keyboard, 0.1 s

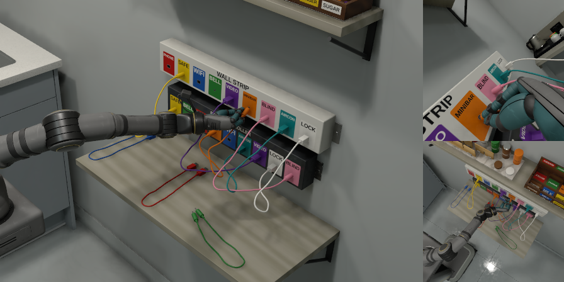R 114 863 1458, 71 -3 70, 71 2 -71, 0, tips 9 33 104, 17 36 103, 6 37 55. Base. Camera 1139, 2 55 83, 100 -3 0

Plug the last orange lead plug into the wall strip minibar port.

> a1 r3 w1 k1 j1
